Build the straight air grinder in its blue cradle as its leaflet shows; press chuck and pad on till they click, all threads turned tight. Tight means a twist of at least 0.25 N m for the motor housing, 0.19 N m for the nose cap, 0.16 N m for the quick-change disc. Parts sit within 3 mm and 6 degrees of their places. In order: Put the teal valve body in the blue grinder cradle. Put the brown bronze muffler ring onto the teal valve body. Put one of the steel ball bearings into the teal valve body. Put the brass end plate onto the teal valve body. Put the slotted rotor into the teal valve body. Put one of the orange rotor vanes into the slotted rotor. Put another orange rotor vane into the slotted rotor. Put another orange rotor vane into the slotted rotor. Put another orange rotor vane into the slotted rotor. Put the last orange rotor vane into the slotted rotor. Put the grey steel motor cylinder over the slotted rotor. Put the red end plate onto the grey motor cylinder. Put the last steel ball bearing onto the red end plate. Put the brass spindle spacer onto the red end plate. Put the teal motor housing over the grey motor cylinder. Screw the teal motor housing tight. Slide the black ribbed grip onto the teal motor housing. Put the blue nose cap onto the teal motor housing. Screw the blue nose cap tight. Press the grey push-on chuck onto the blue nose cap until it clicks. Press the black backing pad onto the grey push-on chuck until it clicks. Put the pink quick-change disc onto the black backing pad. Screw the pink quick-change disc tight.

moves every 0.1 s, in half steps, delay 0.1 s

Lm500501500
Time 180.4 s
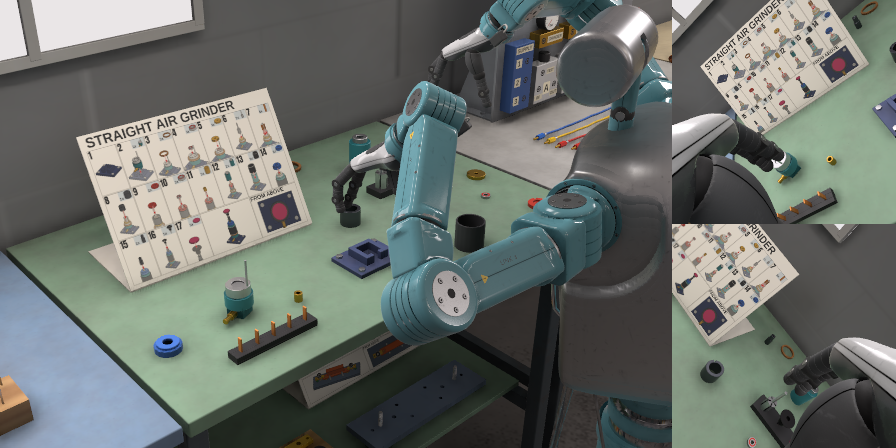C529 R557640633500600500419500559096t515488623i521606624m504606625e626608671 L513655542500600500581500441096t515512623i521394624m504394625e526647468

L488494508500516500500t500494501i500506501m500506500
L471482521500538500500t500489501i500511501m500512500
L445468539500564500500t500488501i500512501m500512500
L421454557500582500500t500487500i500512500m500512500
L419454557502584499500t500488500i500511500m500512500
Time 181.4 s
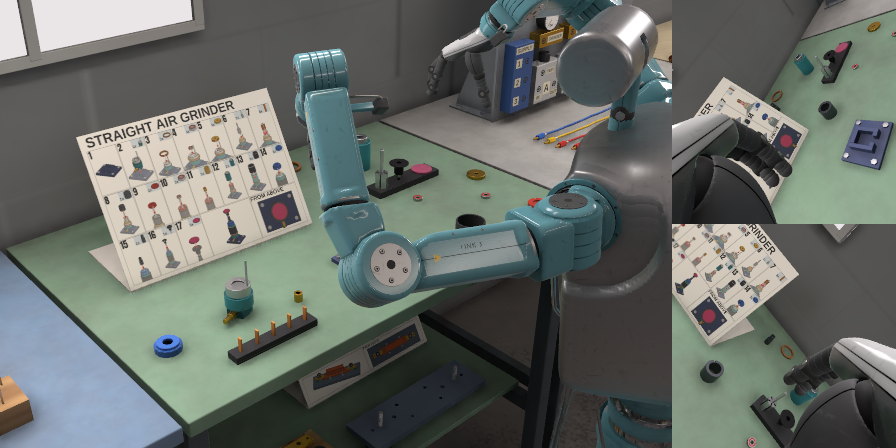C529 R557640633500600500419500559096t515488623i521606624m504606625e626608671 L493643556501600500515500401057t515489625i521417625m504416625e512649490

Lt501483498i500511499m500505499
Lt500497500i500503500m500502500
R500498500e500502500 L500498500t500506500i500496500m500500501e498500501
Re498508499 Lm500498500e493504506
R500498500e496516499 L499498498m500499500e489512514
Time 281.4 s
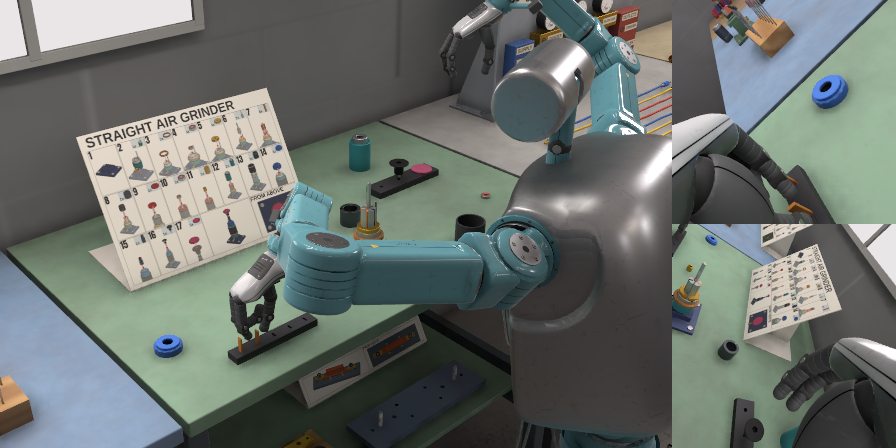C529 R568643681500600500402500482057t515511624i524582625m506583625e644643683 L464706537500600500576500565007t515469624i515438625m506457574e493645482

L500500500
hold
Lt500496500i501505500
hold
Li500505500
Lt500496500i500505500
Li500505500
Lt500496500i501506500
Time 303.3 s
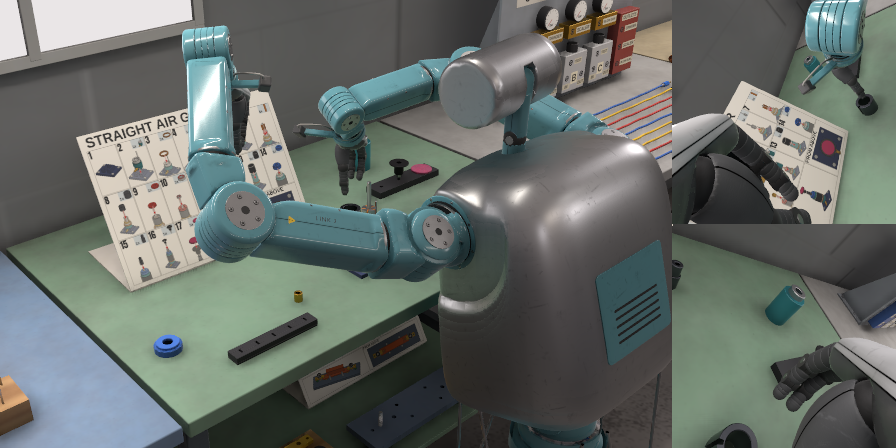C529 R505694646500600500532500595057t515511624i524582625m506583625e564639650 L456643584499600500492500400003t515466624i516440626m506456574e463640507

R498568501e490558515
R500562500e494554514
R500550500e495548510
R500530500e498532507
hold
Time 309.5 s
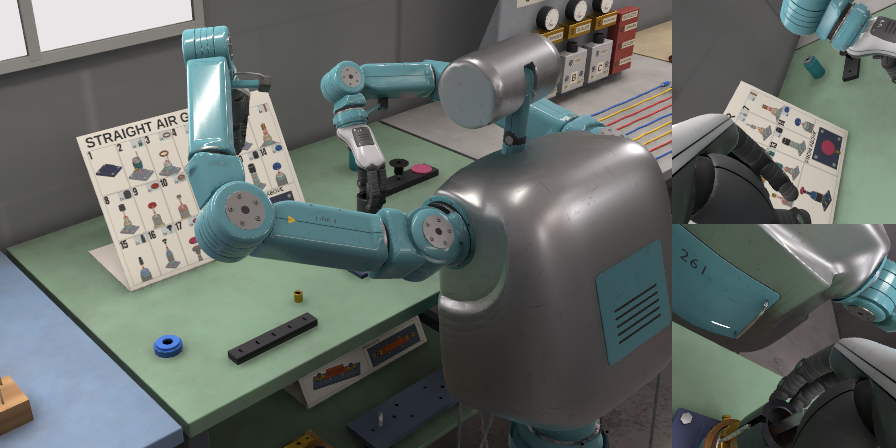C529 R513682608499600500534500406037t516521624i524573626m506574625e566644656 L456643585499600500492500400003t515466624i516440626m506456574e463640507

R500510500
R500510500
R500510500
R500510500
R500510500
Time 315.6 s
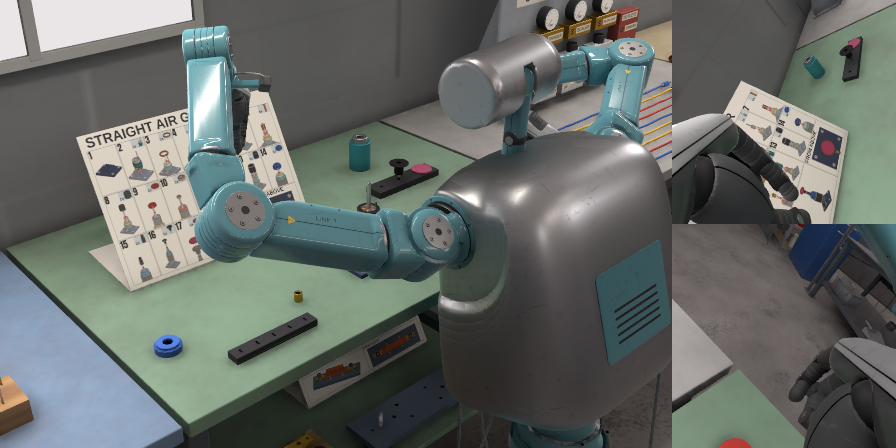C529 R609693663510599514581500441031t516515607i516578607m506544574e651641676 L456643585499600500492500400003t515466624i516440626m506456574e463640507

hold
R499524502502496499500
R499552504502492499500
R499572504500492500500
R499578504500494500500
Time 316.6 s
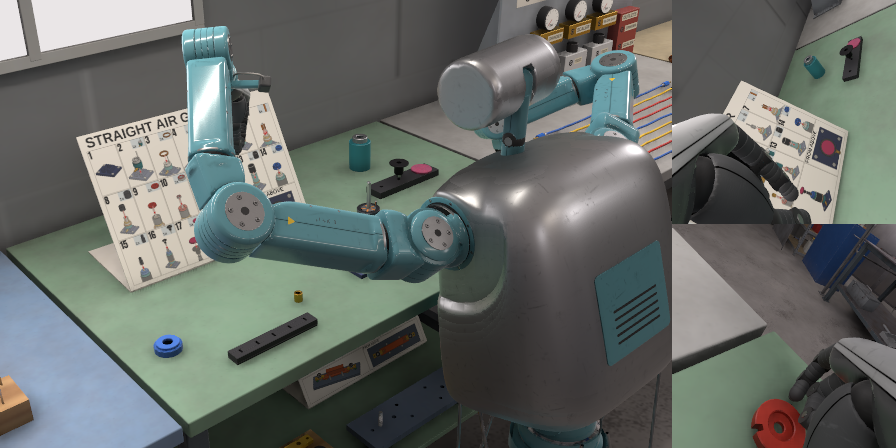C529 R609717664510598515585500447030t516516607i516579607m506544574e646649680 L456643585499600500492500400003t515466624i516440626m506456574e463640508

hold
hold
Rt500502500i500497500
Rt500505500i500495500
hold
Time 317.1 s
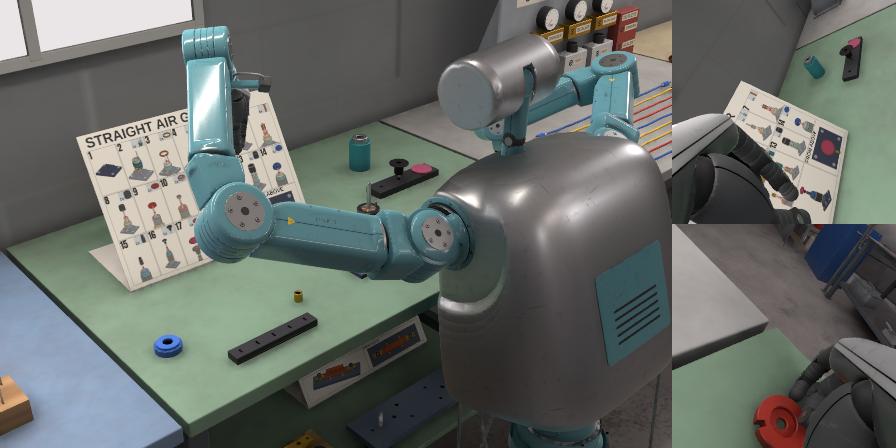C529 R609717664509598516585501447028t516517607i516576607m506544574e646649679 L456643584499600500492500400003t515466624i516440626m506456574e463640507

Rt500506500i500495500
Ri500498500
Rt500503499i501497499m500500499
Rt500507499i501493498m500500497
Rt500510498i501490497
R500502500m500500497
R497480497500504500500t501511498i502490497m500500497
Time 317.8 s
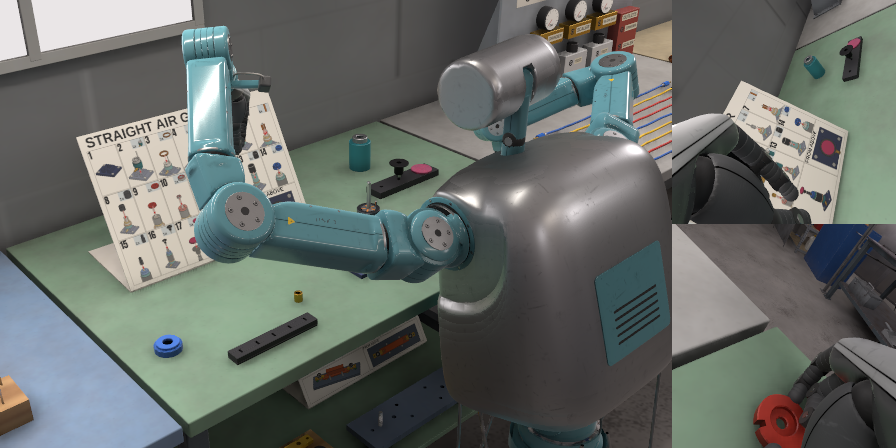C529 R609717664509598516585501447024t517519606i517572607m506544572e646649680 L456643584499600500492500400003t515466624i516440626m506456574e463640507

R487456491500510500500m500500497
R457434475499520498500t501510498i501492498m500500497
R426426459499528498500t500506499i500495499m500500497e433446505
R406428448500530500500t500507498i500493498m500500497e411440501
R398432442500530500500t500508498i501492498m500500497e407442496
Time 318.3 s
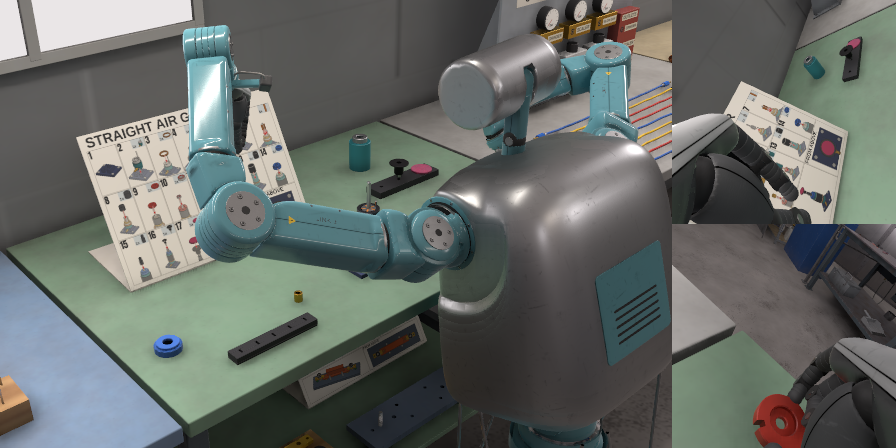C529 R598703658512598514575500434023t516520607i517573607m506544567e635639680 L456643585499600500492500400003t515466624i516440626m506456574e463640507

R395436441498530501500t501509497i502491497m501500497e403450489
R393438440498528501500t501510497i502490496e405454482
R390442438498528501500t501511497m500501498e403458474
R390444438498528501500i501489496e410464470
R388446439501528502500e409476468
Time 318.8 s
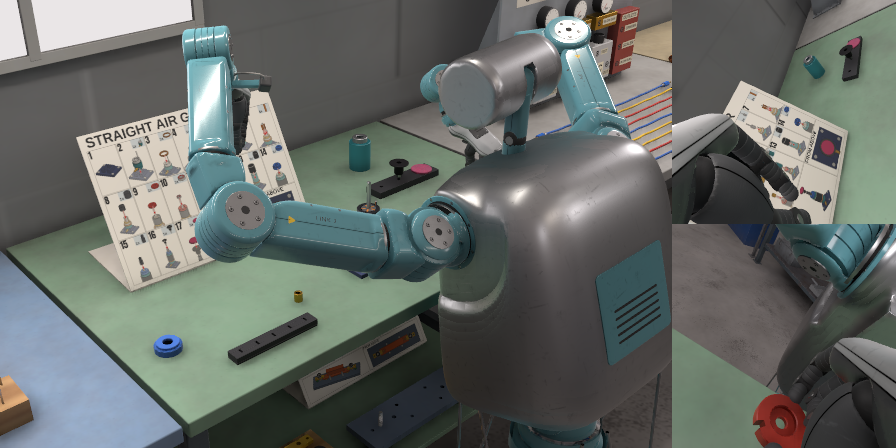C529 R571687642516598511556500417024t516520606i517573607m507544563e609627674 L456643585499600500492500400003t515466624i516440626m506456574e463640507

R388448437501528502500e410506478
R387452435499528502500e403528481
R388454437498528501500e403536476
R387458435500530500500e403536466
R385462436501532502500e405530455
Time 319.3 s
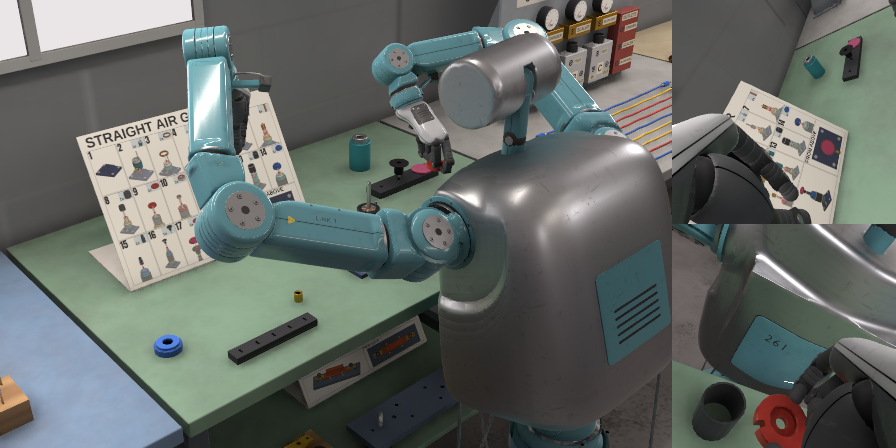C529 R542674625518598507534500406024t516520607i517573607m506545563e584632667 L456643585499600500492500400003t515466624i516440626m506456574e463640507

R383468434499532502500e410522441 Le499502502
R388478437499534502500e422510433
R410500449501532502500e444502444
R438518466501528502500e466514470
R466518485
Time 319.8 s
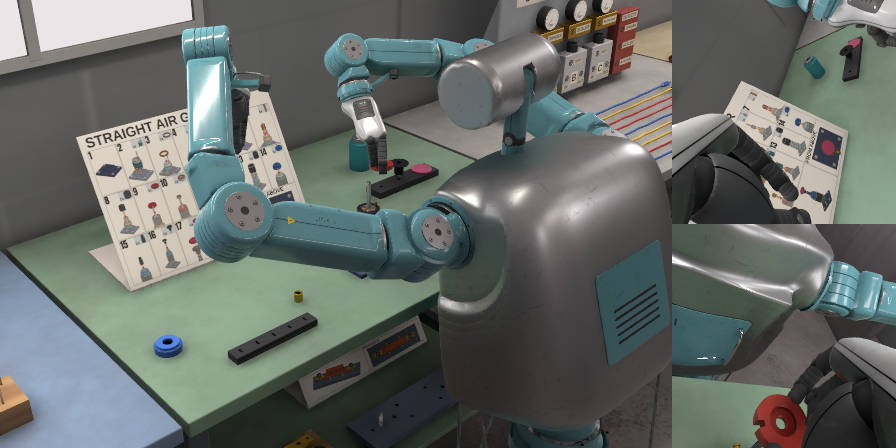C529 R516670609519598502506501400024t516520607i517573607m506545563e567636653 L456643584499600500492500400003t515466624i516440626m506456574e463640507

R489508497501506502500
R500500500501502502500t501507498i501493498
Rt501504499i501496499
hold
R498508499
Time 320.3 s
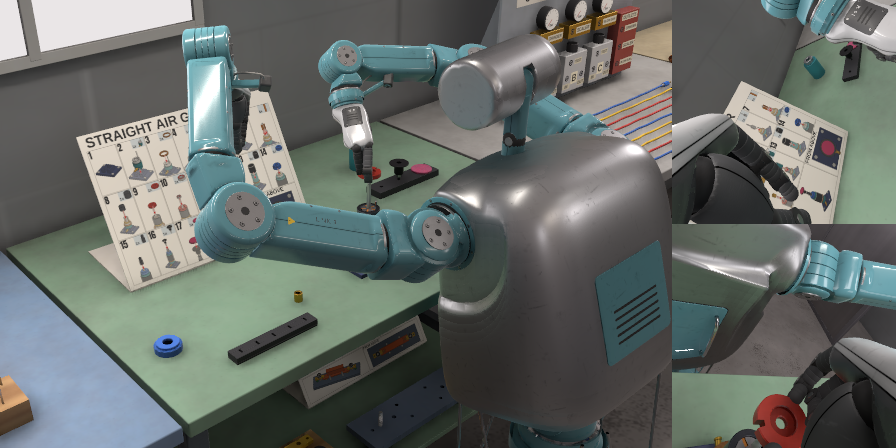C529 R513671608518598501501500400024t517520607i517573607m506545563e566636653 L456643585499600500492500400003t515466624i516440626m506456574e462640508

R499516496501500498500i500495499
R499524496
R499530498
R500536500
R500538500e497530511
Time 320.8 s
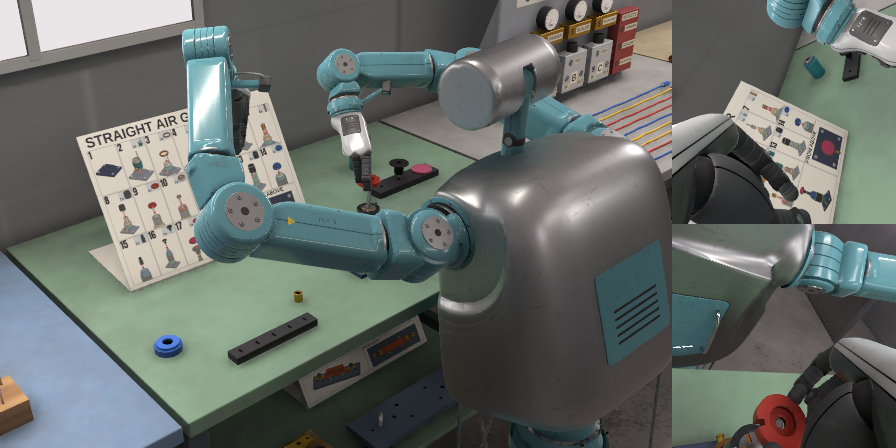C529 R513677607519598501501501400024t517520607i516573608m506545563e566640654 L456643585499600500492500400003t515466624i516440626m506456574e462640508

R500538500e497532511
R500536500
R500530500
hold
hold
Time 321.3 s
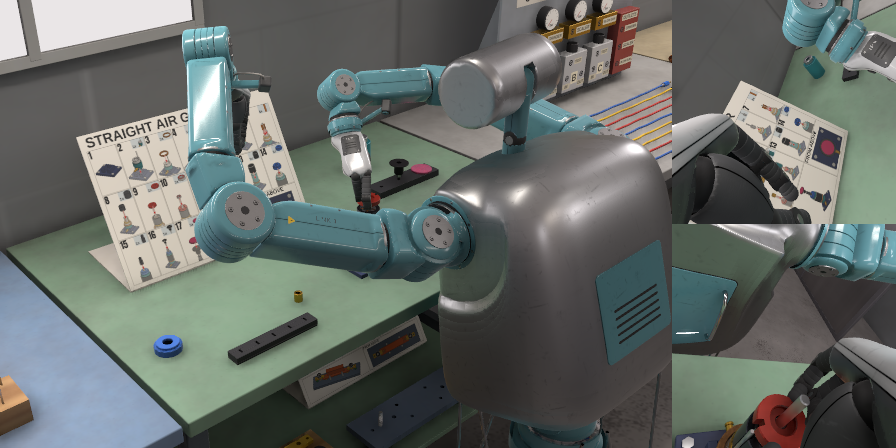C529 R513686607519598501501501400024t517520607i516573608m506545563e565646656 L456643585499600500492500400003t515466624i516440626m506456574e463640507

hold
hold
hold
R500500500498496501500
R500502500498494501500
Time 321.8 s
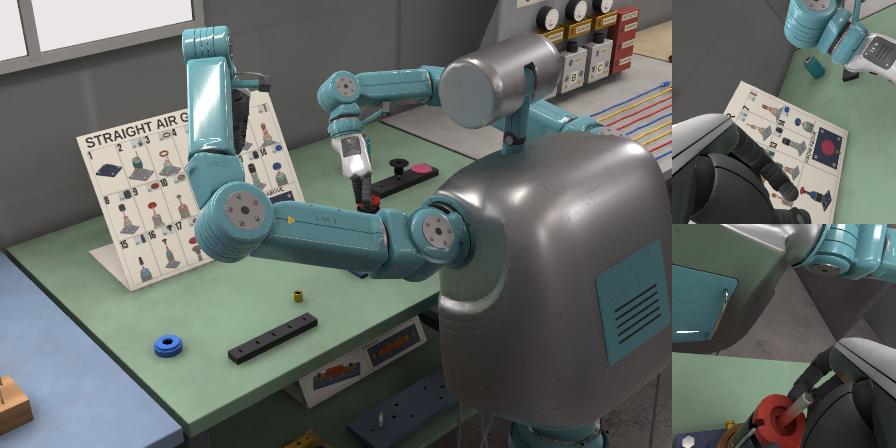C529 R513685607519598501502500400024t517520607i516573608m506545563e565646656 L456643585499600500492500400003t515466624i516440626m506456574e463640507

R500506500
R500508500500498500500
R500508500
R500508500
R500510500
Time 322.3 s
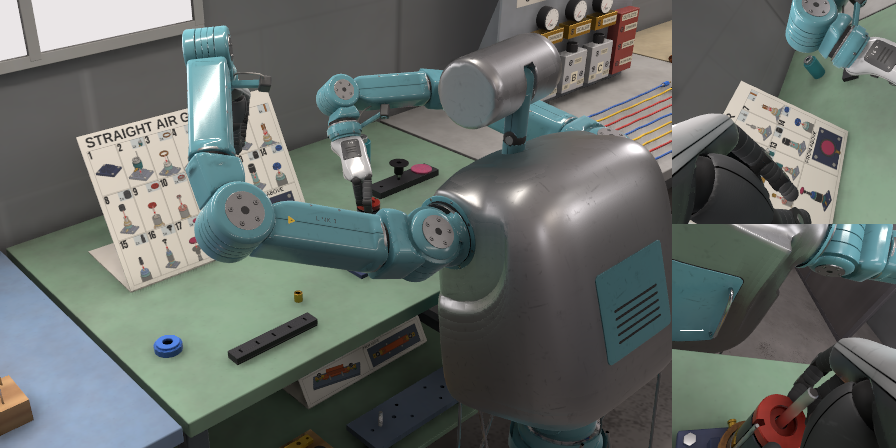C529 R513687607519598501504500400024t517520607i516573608m506545563e565647656 L456643585499600500492500400003t515466624i516440626m506456574e463640507

R500508500
R500504500
Rt499505499i501494498
Rt499506499i501493498
Rt499507498i501492497
Rt500508498i502491497
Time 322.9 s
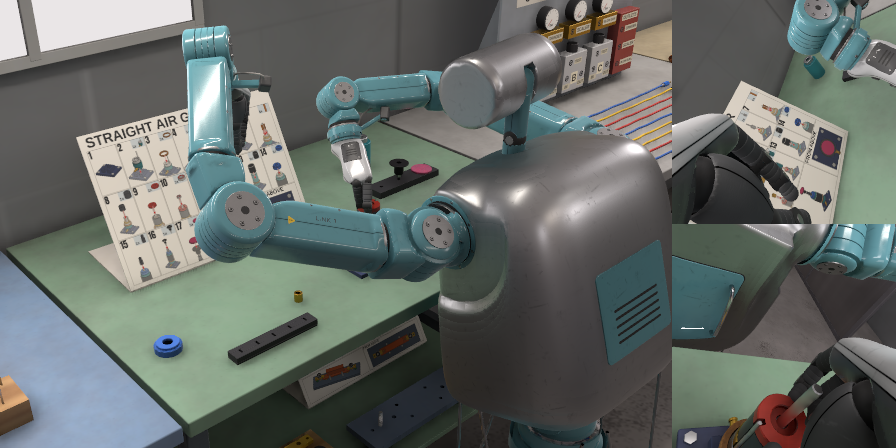C529 R513688607519598501504500400024t517520606i517573607m506545563e565648656 L456643585499600500492500400003t515466624i516440626m506456574e463640507

Rt500504499i501495499
Rt501500500i500500501
Rt500499500i499501500
R500500500t499498500i499502500
Rt498497500i500502499
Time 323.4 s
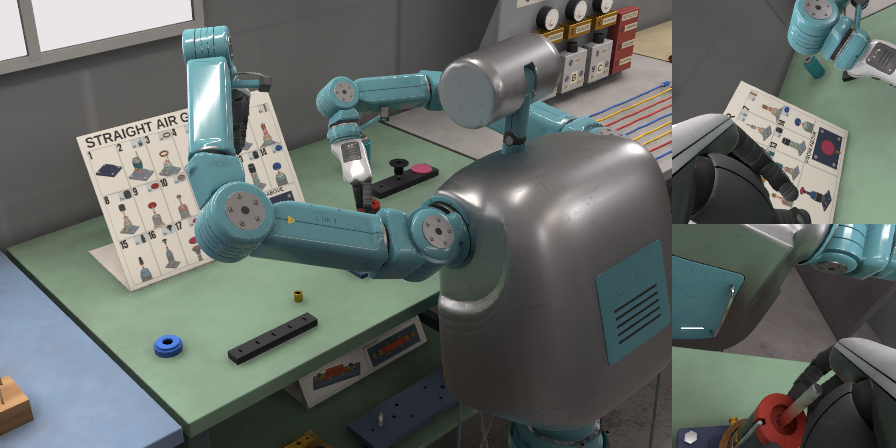C529 R513688607519598501504500400026t517519606i516575608m506545563e565648656 L456643585499600500492500400003t515466624i516440626m506456574e463640507

Rt498497501i500503500
Rt500497501
Rm500499505
R500488500m500498507
R500466500m500499508
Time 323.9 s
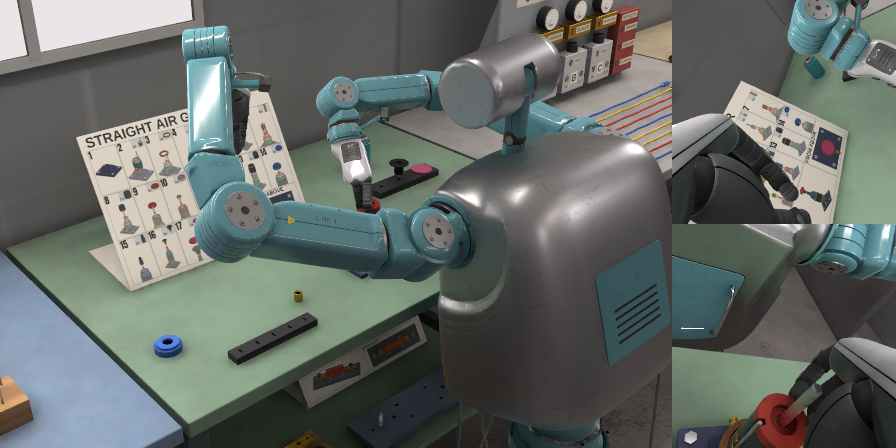C529 R513688607519598501504500400031t516515607i516578608m506544565e565647656 L456643585499600500492500400003t515466624i516440626m506456574e463640507

R500444500m500500506
R500430500m500501504e499462484
R506434505m500500503e505460488
R515448514
R535470535m500500501 L500500500
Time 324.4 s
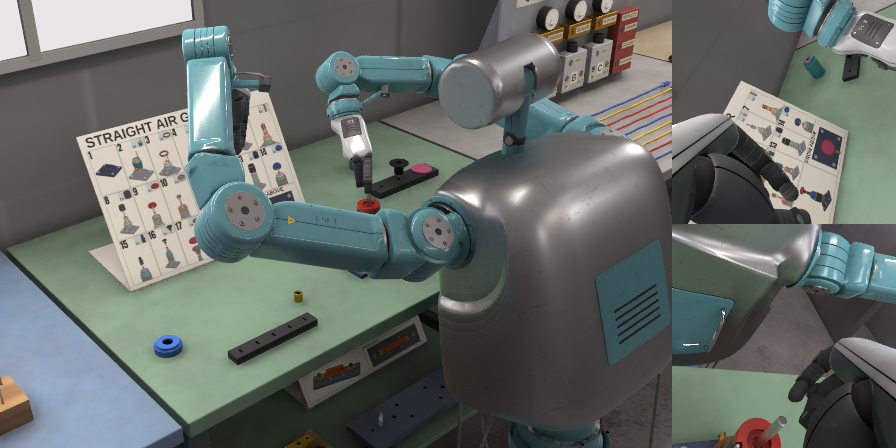C529 R514673608519598501504500400031t516515607i516578608m506543574e566639654 L456643584499600500492500400003t515466624i516440626m506456574e463640507

R561494559
R581512576500498500500e579512579
R587522585e587516577
R587528585e591522569
R587534585e597524561
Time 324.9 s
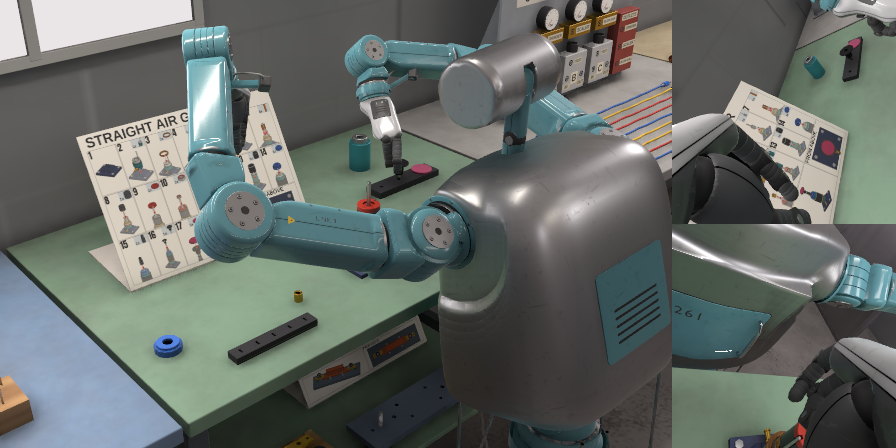C529 R531674625518598501505500400031t516515607i516578608m506543574e586642672 L456643584499600500492500400003t515466624i516440626m506456574e463640507

R587536585500498500500e594526552
R587538583e596530543
R585540583e591532534
R585540583499498498500e591530525
R584542582e589530518
